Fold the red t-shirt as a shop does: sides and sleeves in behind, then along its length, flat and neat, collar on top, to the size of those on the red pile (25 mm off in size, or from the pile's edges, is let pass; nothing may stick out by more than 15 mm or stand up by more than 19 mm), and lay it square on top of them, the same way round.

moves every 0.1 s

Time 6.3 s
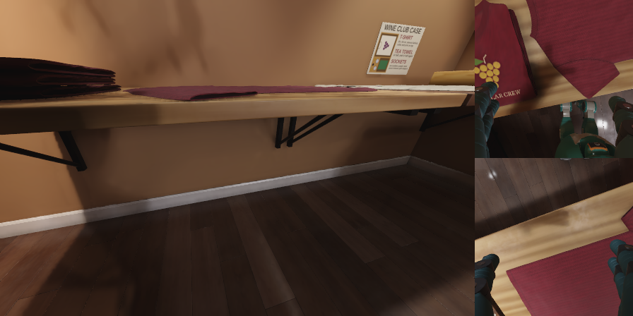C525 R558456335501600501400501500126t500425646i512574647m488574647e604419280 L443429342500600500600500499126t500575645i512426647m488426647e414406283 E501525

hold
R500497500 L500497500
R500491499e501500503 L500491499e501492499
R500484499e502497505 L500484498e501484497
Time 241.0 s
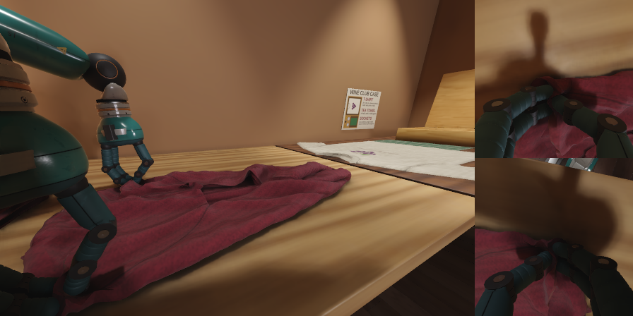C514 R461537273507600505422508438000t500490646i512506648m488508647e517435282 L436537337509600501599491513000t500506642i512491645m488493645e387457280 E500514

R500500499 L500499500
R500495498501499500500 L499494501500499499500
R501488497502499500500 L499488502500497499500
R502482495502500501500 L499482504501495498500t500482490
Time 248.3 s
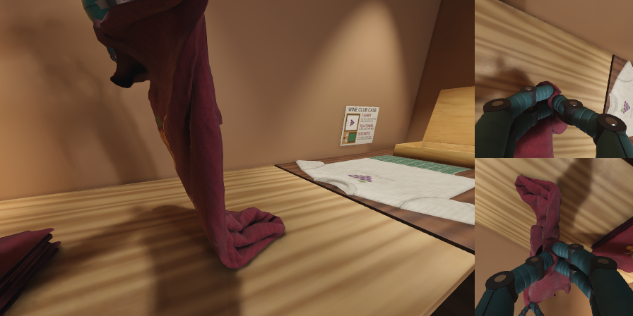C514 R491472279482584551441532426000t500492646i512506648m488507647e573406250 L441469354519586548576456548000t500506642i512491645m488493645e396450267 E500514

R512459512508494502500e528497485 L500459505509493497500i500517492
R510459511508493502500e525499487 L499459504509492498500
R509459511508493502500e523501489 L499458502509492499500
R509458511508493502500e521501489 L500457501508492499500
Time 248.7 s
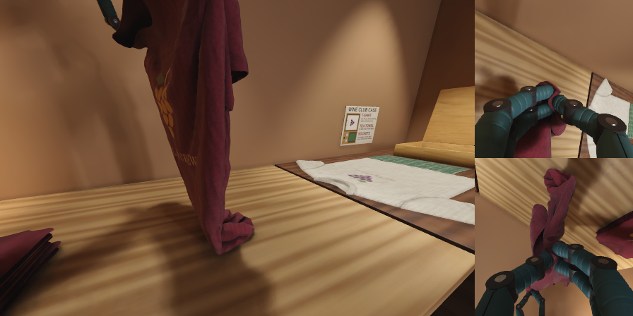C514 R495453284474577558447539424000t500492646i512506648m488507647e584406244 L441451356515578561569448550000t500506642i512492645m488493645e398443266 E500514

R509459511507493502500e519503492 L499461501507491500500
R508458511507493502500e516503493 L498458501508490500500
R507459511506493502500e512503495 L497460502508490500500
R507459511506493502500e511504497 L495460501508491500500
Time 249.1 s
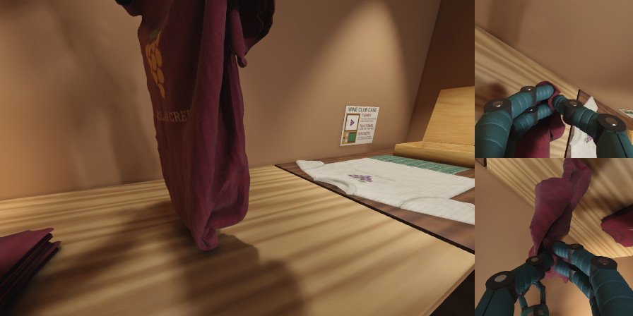C514 R498435289465571561455545423000t500492646i512506648m488507647e591407242 L439433357506571571561442553000t500506642i512492645m488493645e403435265 E500514

R507458511507493503500e510503496 L494458500508491500500
R506458511507493503500e507502497 L493460500507490500500
R505457510507492502500e503501499 L494459500508490500500
R505458510507493502500e501500499 L492460500508491500500
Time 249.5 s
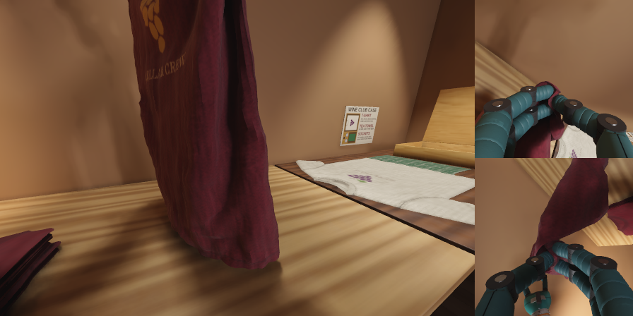C514 R500417294455563563462551423000t500492646i512506648m488507647e593408241 L436415357495562578554435554000t500506642i512492645m488493645e409428263 E500514

R504459510507493502500 L492461500507491500500
R503461509506493502500 L492463500507491500500
R502466508505494502500 L493468500507492501500
R501472507505496502500 L493474500505494501500
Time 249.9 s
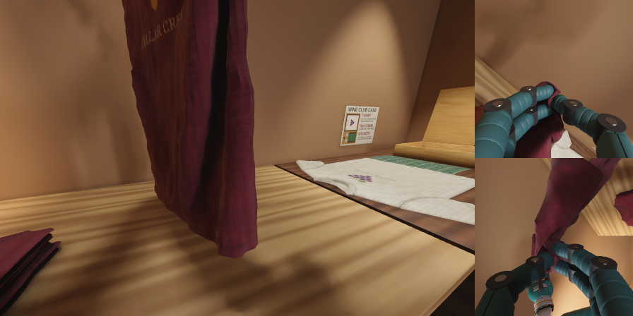C514 R500400298447556564468556424000t500492646i512506647m488507647e592408242 L433399357485554583547430554000t500506642i512492645m488493645e416421261 E500514

R500478505504497501500 L494479499504495500500
R500487502502498501500 L497488500i500517492
hold
L500500500
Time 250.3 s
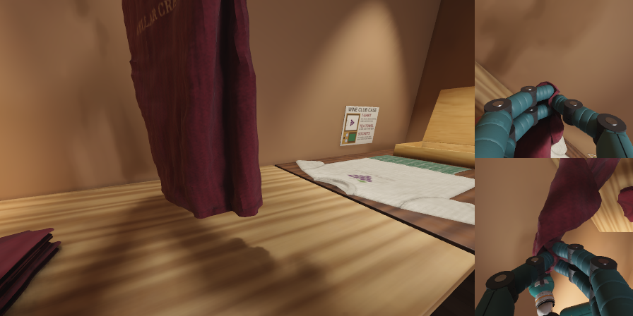C514 R500396299445554564469557424000t500492646i512506647m488507647e590408242 L431395357483552583545429554000t500506642i512492645m488493645e421418260 E500514

hold
hold
hold
hold
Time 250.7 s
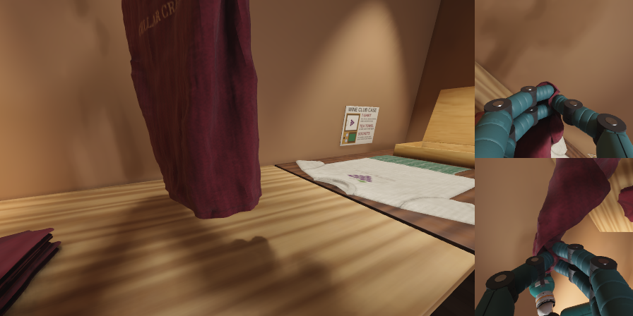C514 R500396299445554564469557424000t500492646i512506647m488507647e591408242 L431395357483552583545429554000t500506642i512492645m488493645e420418260 E500514

hold
hold
hold
hold
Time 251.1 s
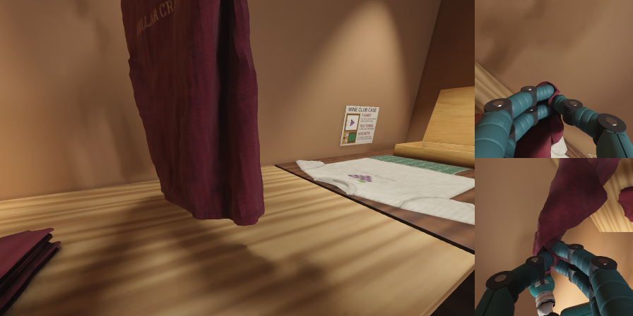C514 R500396299445554564469557424000t500492646i512506647m488507647e591408242 L431395357483552583545429554000t500506642i512492645m488493645e420418260 E500514

hold
R501499500
hold
hold
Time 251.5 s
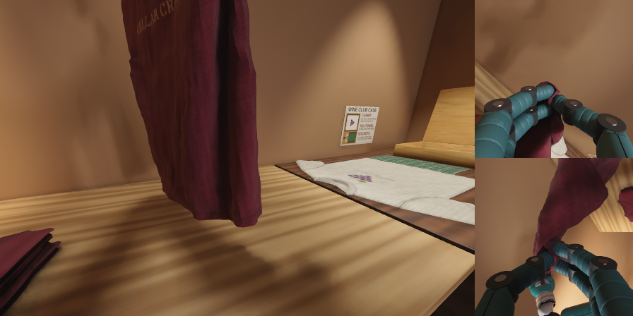C514 R500396299445554564469557424000t500492646i512506647m488507647e591408242 L431395357483552583545429554000t500506642i512492645m488493645e420418260 E500514

hold
hold
hold
hold
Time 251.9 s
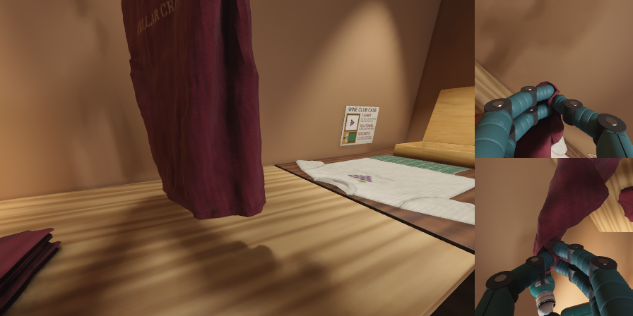C514 R500396299445554564469557424000t500492646i512506647m488507647e591408242 L431395357483552583545429554000t500506642i512492645m488493645e420418260 E500514

hold
hold
hold
hold
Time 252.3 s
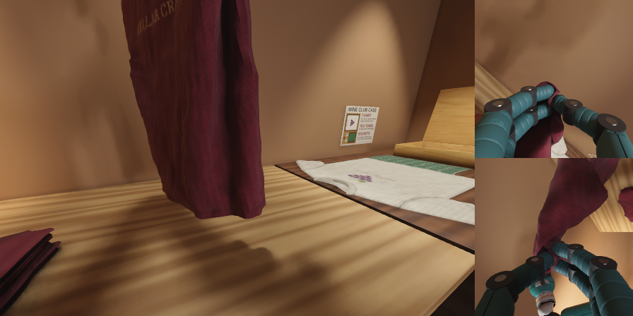C514 R500396299445554564469557424000t500492646i512506647m488507647e591408242 L431395357483552583545429554000t500506642i512492645m488493645e420418260 E500514

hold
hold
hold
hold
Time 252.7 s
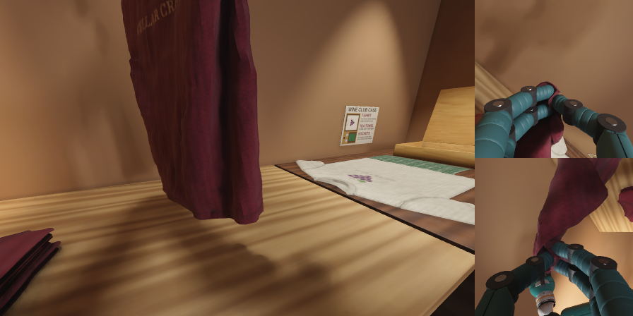C514 R500396299445554564469557424000t500492646i512506647m488507647e591408242 L431395357483552583545429554000t500506642i512492645m488493645e420418260 E500514

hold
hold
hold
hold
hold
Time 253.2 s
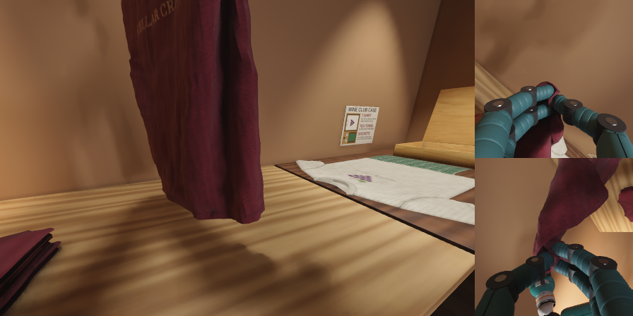C514 R500396299445554564469557424000t500492646i512506647m488507647e591408242 L431395357483552583545429554000t500506642i512492645m488493645e420418260 E500514

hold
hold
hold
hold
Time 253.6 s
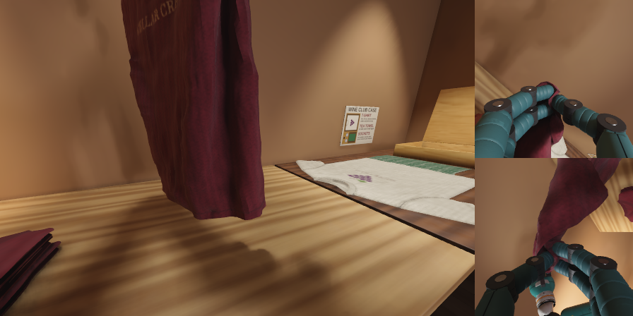C514 R500396299445554564469557424000t500492646i512506647m488507647e591408242 L431395357483552583545429554000t500506642i512492645m488493645e420418260 E500514

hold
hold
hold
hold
B502498496
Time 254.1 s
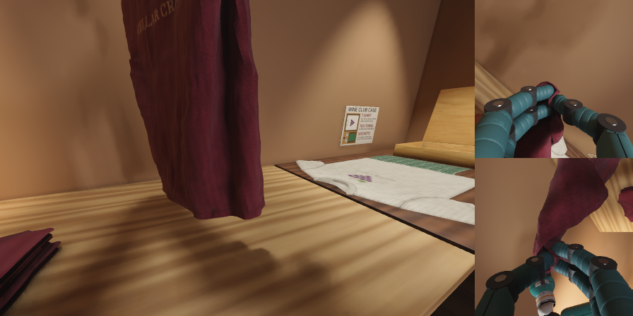C514 R500396299445554564469557424000t500492646i512506647m488507647e590408242 L431395357483552583545429554000t500506642i512492645m488493645e420418260 E500514

B507493489
B513486482
R504501503500500500500 B518480475
B523476468
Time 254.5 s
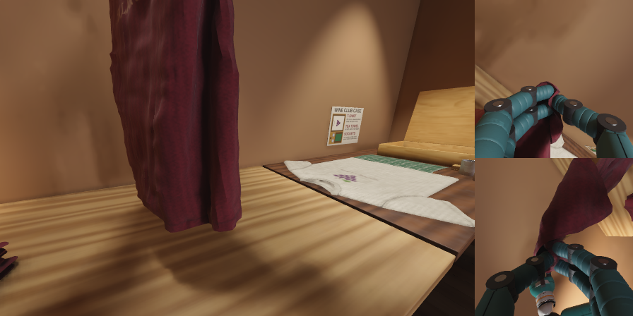C514 R500396299445554564469558424000t500492646i512506647m488507647e589408242 L431395357483552583545429554000t500506642i512492645m488493645e418418258 E500514

B526472462
R500499499 B529468458
B531465454
B533464451
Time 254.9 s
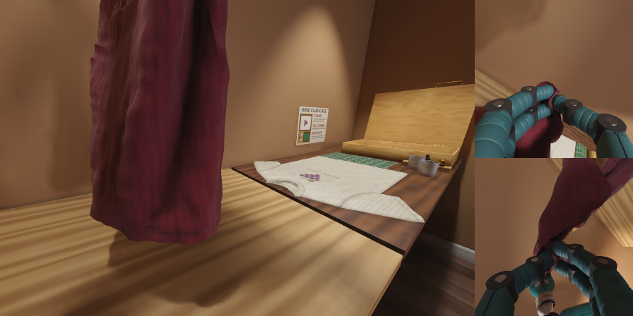C514 R500396299445554564469558424000t500492646i512506647m488507647e588408242 L431395357483552583545429554000t500506642i512492645m488493645e417418257 E500514

B533463450
B533463451
Ri500476487 L499499499 B533463452
B531465454
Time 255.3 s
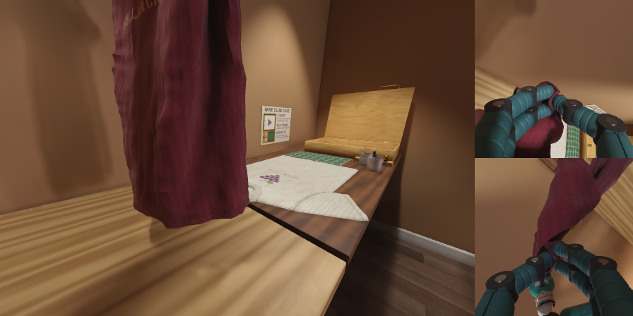C514 R500396299445554564469558424000t500492646i512506647m488507647e588408242 L431395357482552583545429554000t500506642i512492645m488493645e417418257 E500514

B529468457
B526472462
B522476468
B518481474
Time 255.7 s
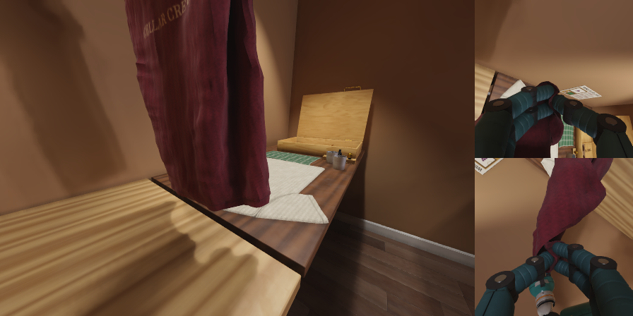C514 R500396299445554564469558424000t500492646i512506647m488507647e589407242 L431395357482552583545429554000t500506642i512492645m488493645e419418258 E500514

B513487481
B508492489
hold
hold
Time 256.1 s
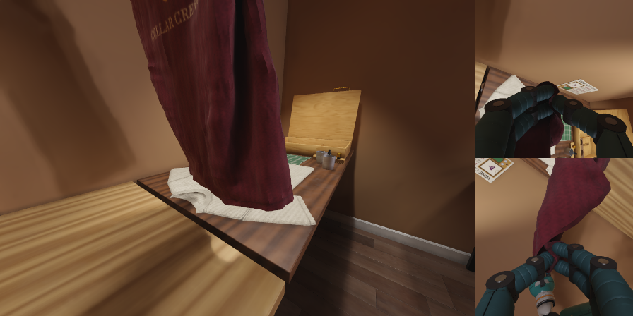C514 R500396299445554564469558424000t500492646i512506647m488507647e590408242 L431395357482552583545429554000t500506642i512492645m488493645e420418260 E500514

hold
hold
hold
hold
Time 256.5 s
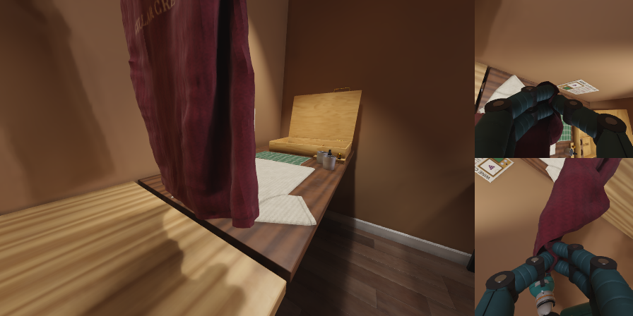C514 R500396299445554564469558424000t500492646i512506647m488507647e590407242 L431395357483552583545429554000t500506642i512492645m488493645e420418260 E500514

hold
hold
R500500499
hold
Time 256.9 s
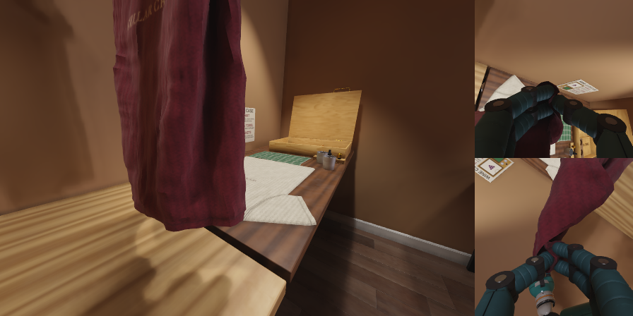C514 R500396299445554564469558424000t500492646i512506647m488507647e591408242 L431395357483552583545429554000t500506642i512492645m488493645e420418260 E500514

hold
hold
hold
L500500500
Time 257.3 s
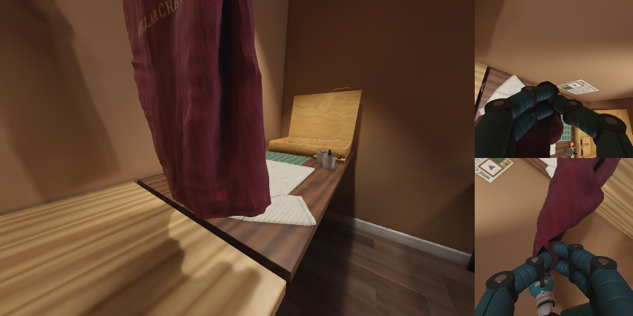C514 R500396299445554564469558424000t500492646i512506647m488507647e591408242 L431395357483552583545429554000t500506642i512492645m488493645e420418260 E500514

hold
hold
hold
hold
